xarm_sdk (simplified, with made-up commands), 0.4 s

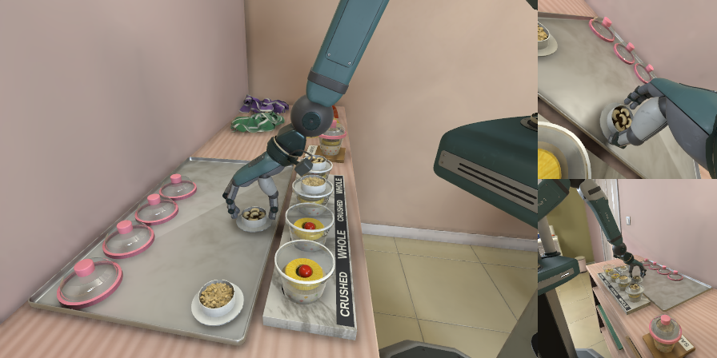R 279 484 32, 0 0 -100, 44 90 0, 65, tips 15 7 125, 21 87 126, 4 87 125. Base. Camera -215 596 375, 85 -25 -46, -30 -95 -2
arm.set_servo_cartesian([279.1, 484.1, 32.3, -179.9, 0.0, 154.0])
arm.set_gripper_position(575)
arm.move_thumb(14.8, 7.1, 124.5)
arm.move_index(21.4, 87.2, 125.7)
arm.move_middle(3.8, 87.0, 125.3)
base.move(0.0, 0.0, 0.0)

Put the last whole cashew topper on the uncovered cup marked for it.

arm.set_servo_cartesian([279.1, 484.0, 31.8, -180.0, 0.2, 153.9])
arm.set_gripper_position(400)
arm.move_thumb(14.8, 19.1, 124.5)
arm.move_index(21.4, 76.2, 125.7)
arm.move_middle(3.8, 75.0, 125.3)
